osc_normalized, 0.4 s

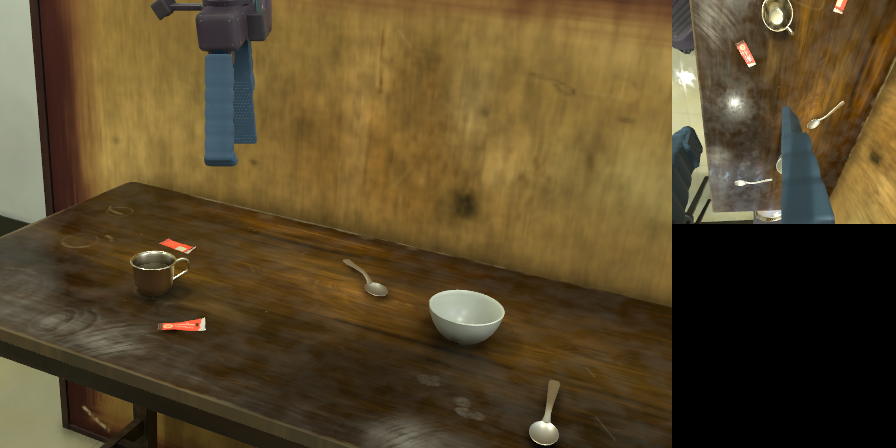R 577 227 274, 13 5 -99, 44 89 10, 110. Camera 306 -834 592, 34 86 -37, 94 -34 6

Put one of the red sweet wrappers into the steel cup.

[-0.039, 0.354, -0.303, 0.271, -0.174, -0.756, -0.81]
